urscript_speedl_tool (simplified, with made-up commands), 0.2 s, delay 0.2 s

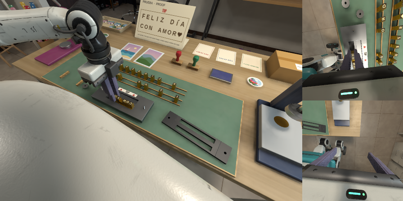R 390 139 -104, 0 100 0, 82 0 -58, 128. L -141 367 299, 0 100 0, 47 0 88, 13. Base. Head 35 53. Camera 1178, 0 80 60, 100 0 0

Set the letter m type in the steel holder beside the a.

right: speedl(in_tool([0.000, 0.000, 0.000, 0.00, 0.00, 0.00]), a=5)
right: rq_move(0)
left: speedl(in_tool([-0.002, 0.000, 0.002, 0.03, 0.00, 0.00]), a=5)
left: rq_move(199)
set_base([0.000, 0.000, 0.00])
set_head([0.00, 0.00])
